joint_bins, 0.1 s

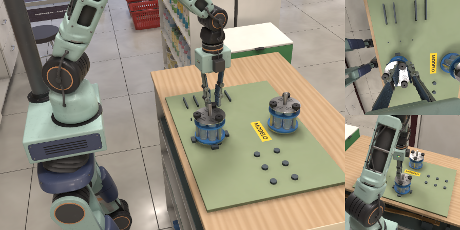R joints 19 24 26 116 -15 43 -83, 455 19 135, 0 0 -100, 99 16 0, 23. Torso joints 437. Base. Camera 148 -1032 832, 13 82 -56, 98 -20 -7

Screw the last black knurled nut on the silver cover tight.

120 127 118 128 134 127 165 28 128 128 128 128
